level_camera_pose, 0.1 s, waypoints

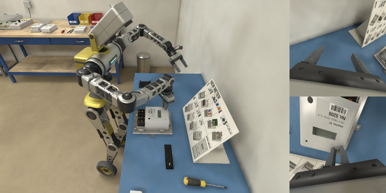R 126 757 812, 0 100 0, -47 0 88, 14. L 289 675 1161, 57 65 -51, -66 0 -75, 90. Base. Camera 1737, 0 64 77, 100 0 0
R532689453500600500453500588014 L572669540557565449434500425090 B500500500

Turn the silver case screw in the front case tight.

R532689453500600500457500590000 L572669540557565450435499424090
